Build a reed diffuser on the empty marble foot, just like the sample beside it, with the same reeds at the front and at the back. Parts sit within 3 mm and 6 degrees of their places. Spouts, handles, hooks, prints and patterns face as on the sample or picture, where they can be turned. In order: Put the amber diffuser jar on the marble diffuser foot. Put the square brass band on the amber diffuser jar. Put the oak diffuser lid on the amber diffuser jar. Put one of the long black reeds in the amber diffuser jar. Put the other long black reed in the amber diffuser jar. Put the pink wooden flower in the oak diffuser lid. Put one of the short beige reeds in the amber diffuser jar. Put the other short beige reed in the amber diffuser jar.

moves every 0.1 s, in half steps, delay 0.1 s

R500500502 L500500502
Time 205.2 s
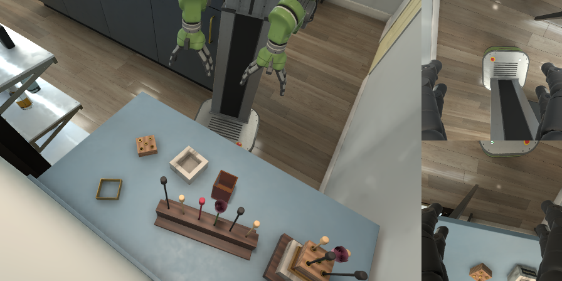C556 R494650429500600500595500470127t518426647i518574647m482574647r482426647e500616501 L560650409500600500405500530126t518574647i518426647m482426647r482574647e595616472

R501502489498500500500t500506500i500494500m500494500r500506500 L499506490498496500500
R503506470494502501500t500512500i500489500m500489500r500511500 L501518471492490502500
R503510448490502502500t500511500i500489500m500489500r500511500e500512484 L504534450488480503500e491542480
R504514427488502503500t500509499i500490499m500490499r500511499 L507550430485472504500
R504514410488506503500t500506500i500489500m500489500r500511500e498508468 L521556422486468502500e491548471
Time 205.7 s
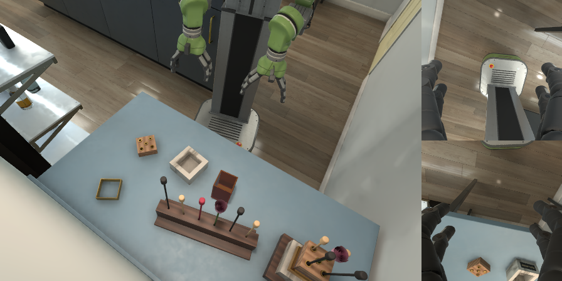C556 R494653421499600495595500469109t518438647i518562647m482562647r482438647e500617497 L561656401499600494402500519126t518574647i518426647m482426647r482574647e593621470

R506510403489508505500t500505500i500489500m500489500r500511500 L543554425490466501500
R510506401493510504500t500506500i500488500m500488500r500512500 L569548441496468501500
R510502401494510501500t500507500i500489500m500489500r500511500 L590538463504472501500
R510498401496512499500t500508500i500496500m500496500r500504500 L595526484510478499500
R510494401498514499500t500508500i500495500m500495500r500505500 L584514499513486501500
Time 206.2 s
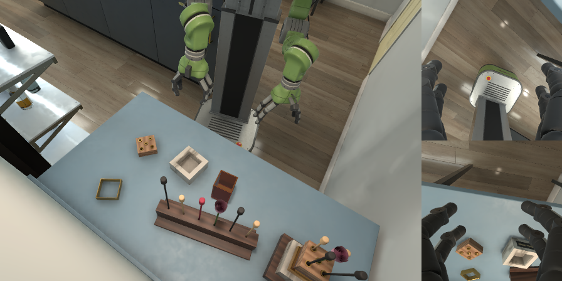C556 R496655394495599490592500462082t518448647i518546647m482546647r482454647e500617476 L577669385500600492400500491126t518574647i518426647m482426647r482574647e592630463

R510492402500516500500t500508500 L565506504511492501500
R510490402503518497500t500501500i500492499m500492499r500508499 L545502505508494500500
R510486402505518495500t500513499i500475496m500475496r500525496 L524500504
R511484404505518495500t500501500i500500501m500500501r500499500 L509498504
R510484417505518495500t500501500i500506501m500506501r500494501 L501500504502500500500
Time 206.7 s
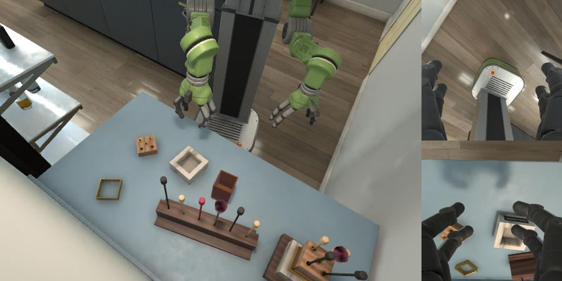C556 R499653367497600495585501447055t518460647i518531645m482531645r482470645e501609448 L591671386500600499401499484126t518574647i518426647m482426647r482574647e594628460

R509484432505516495500
R507488449503512495500
R504490466501508498500r500498500
R502494483500504498500
hold
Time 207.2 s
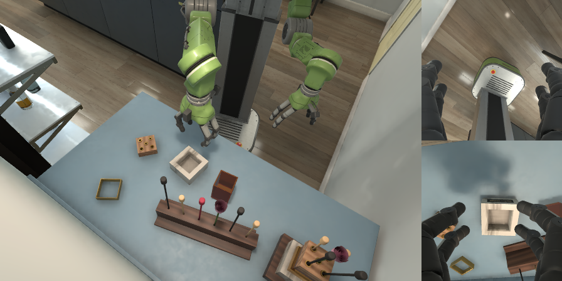C556 R502650351500600501578501438068t518458647i518541647m482541647r482459647e501595428 L591671386500600500401500484126t518574647i518426647m482426647r482574647e594628460

hold
hold
hold
hold
R497496505 L499496502
L499496504
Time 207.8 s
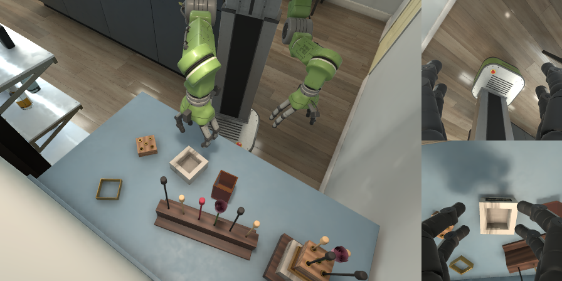C556 R501650352500600500578500438068t518458647i518541647m482541647r482459647e501595429 L591671386500600500401500484126t518574647i518426647m482426647r482574647e594628460

hold
hold
hold
B504499504
B513495515
B525490530
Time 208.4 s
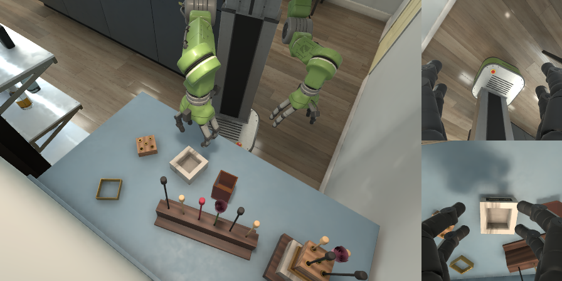C556 R502650351500600500579500439068t518458647i518541647m482541647r482459647e501595426 L591670386500600500401500484126t518574647i518426647m482426647r482574647e594627459

B535487542
B542485549
B544484551
B542485548
B535488540
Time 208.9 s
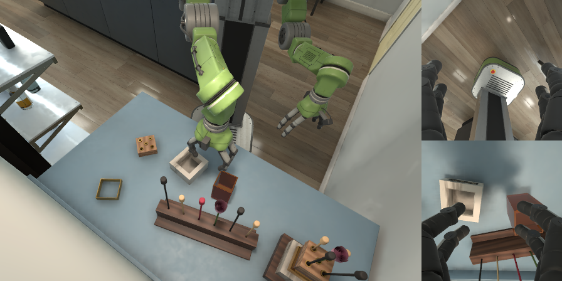C556 R516651325500600501588500453068t518458647i518541647m482541647r482459647e503595399 L598671375500600501405500467126t518574647i518426647m482426647r482574647e588627448

B524492529
B512496515
hold
hold
hold
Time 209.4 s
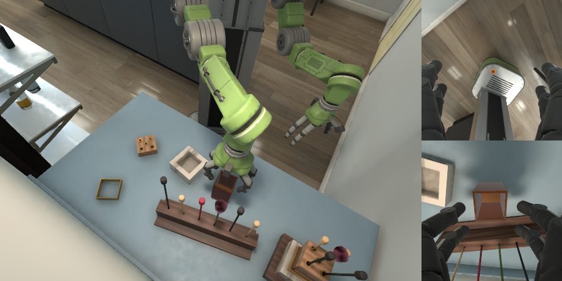C556 R524650316500600500591500459068t518458647i518542647m482542647r482459647e504596391 L602671371499600500408500460126t518574647i518426647m482426647r482574647e587627445

hold
hold
hold
hold
hold
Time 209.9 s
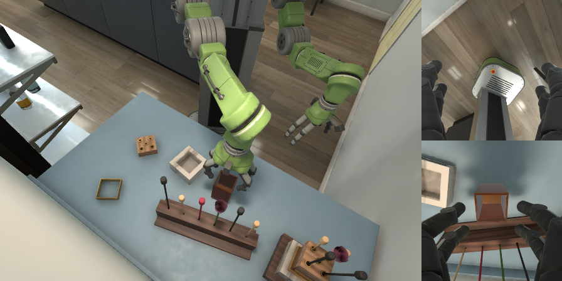C556 R524651316500600500591500459068t518458647i518542647m482542647r482459647e504595391 L602671371500600501408500461126t518574647i518426647m482426647r482574647e587627445

hold
R498514506
R498534506500502500500
R498542506
R500540504
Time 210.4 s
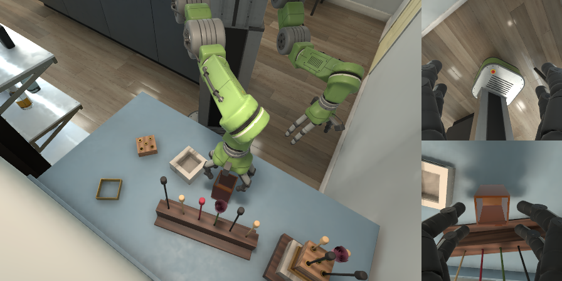C556 R524655317500600500591500458068t518458647i518542647m482542647r482459647e504598392 L602670372500600500408500461126t518574647i518426647m482426647r482574647e587627445

R500534504
R498524504
R498512504
hold
hold
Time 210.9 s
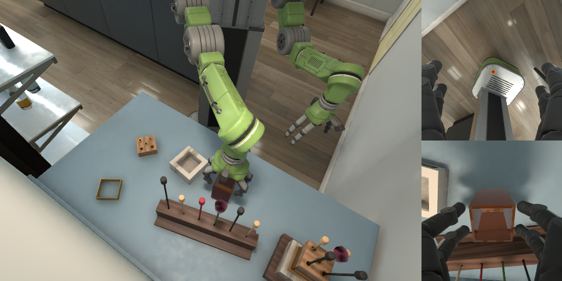C556 R524662317500600500591500458068t518458647i518542647m482542647r482459647e504601392 L602670371500600500408500461126t518574647i518426647m482426647r482574647e587627445

Rt500503500i500497500m500497500r500503500
Rt500508500i500492500m500492500r500508500
Rt500512500i500488500m500488500r500512500
Rt500501500i500498500m500498500r500502500
Rt500506499i500490498m500490498r500510498
Rt500515496i500477494m500477494r500522494
Rt500525493i500465488m500465488r500535488
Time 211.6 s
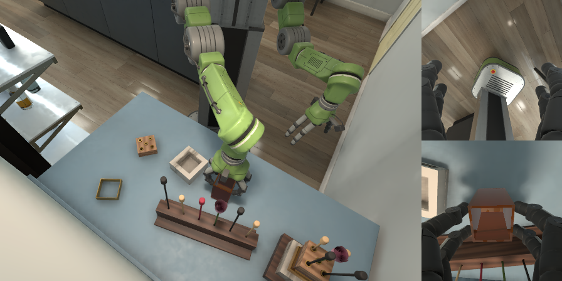C556 R524662317500600500591500458053t518466647i518534647m482534647r482466647e504601392 L602670371500600500408500461126t518574647i518426647m482426647r482574647e587627445

Rt500524493r500535488
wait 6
R498474504500502500500
R492452508500504500500
R474438522502514498500
R454434538504522496500
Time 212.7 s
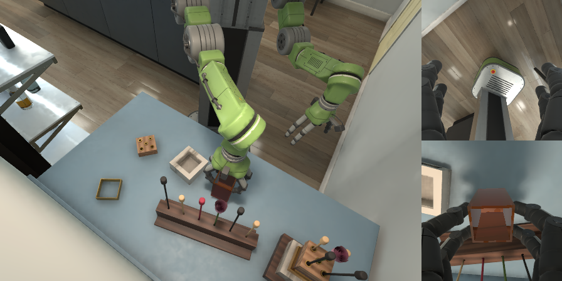C556 R523656318500600500590500456050t518467646i518533646m482533646r482467646e503600393 L602671371500600500408500461126t518574647i518426647m482426647r482574647e587627445

R446436552506524496500
R444450562506524498500
R434474566502520500500
R424494562500516504500
R426506552498514504500
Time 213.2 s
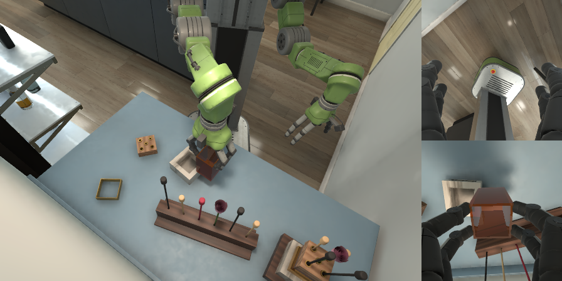C556 R509644331503600502580499440050t518467646i518533646m482533646r482467646e496602403 L602670371499600500408500461126t518574647i518426647m482426647r482574647e587627445

R440514540498510504500
R464522526500506504500e486516522
R486524512e494510510
R496516504e498504502
hold
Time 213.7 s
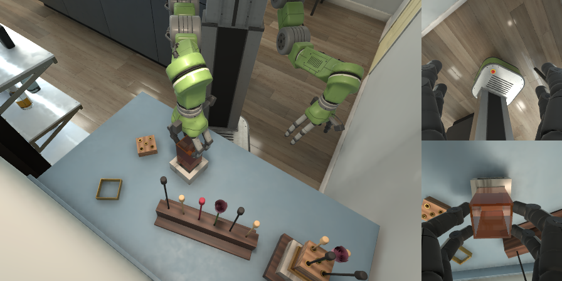C556 R497649340500600500575500434050t518467646i518533646m482533646r482467646e490608413 L602670371500600500408500461126t518574647i518426647m482426647r482574647e587627444

hold
hold
hold
hold
hold
R500500502
